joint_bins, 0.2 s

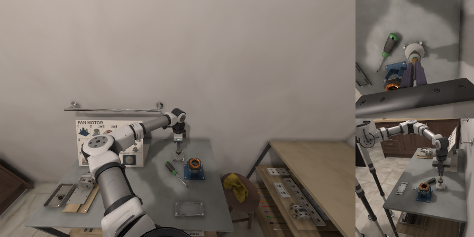R joints -33 92 95 97 88 84 41, 751 -143 132, 0 -1 -100, 97 -26 0, 8. Torso joints 658. Base. Camera 256 -20 705, 79 -19 -58, -23 -97 0

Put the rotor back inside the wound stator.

128 137 118 128 118 137 128 1 128 128 128 128
